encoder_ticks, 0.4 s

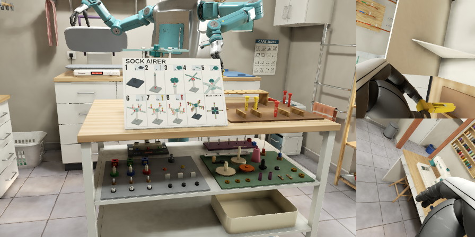R joints 21 68 26 97 70 -100 -3, 389 -551 1311, 0 0 -100, 100 0 0, 96, tips 15 -12 123, 21 106 124, 4 106 125. L joints 89 83 -112 112 33 -67 61, 402 528 1093, -14 40 -91, -94 -33 0, 7, tips 15 -31 124, 16 -61 125, 6 -45 62. Torso joints 498. Base. Camera 1560 1115 1208, -78 -56 -27, -59 81 2
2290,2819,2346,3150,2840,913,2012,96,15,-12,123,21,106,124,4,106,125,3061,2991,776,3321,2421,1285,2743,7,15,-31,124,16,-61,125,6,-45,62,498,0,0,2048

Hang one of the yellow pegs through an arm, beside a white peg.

2291,2819,2345,3150,2840,914,2012,96,15,-12,123,21,106,124,4,106,125,3153,3007,875,3351,2602,1376,2352,0,16,-42,121,17,-52,122,6,-45,62,498,0,0,2048
